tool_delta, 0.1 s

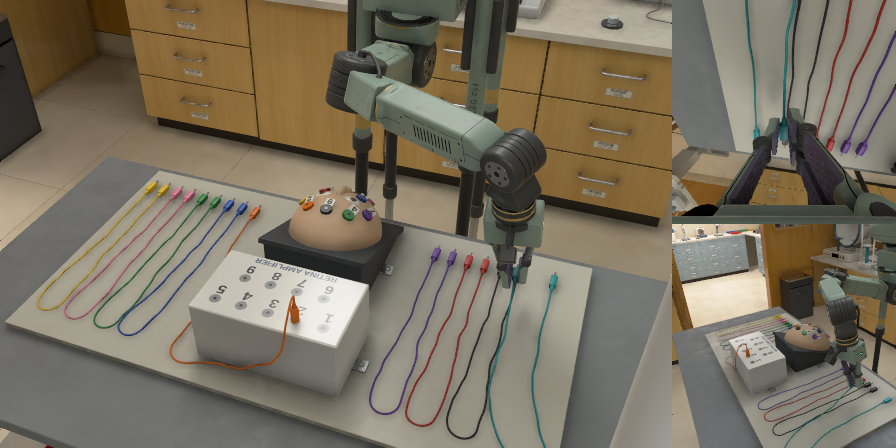R 278 807 891, 17 98 14, -94 12 31, 11. Base. Camera 896, -1 62 79, 100 2 0

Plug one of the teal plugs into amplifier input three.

R541529461517513482489
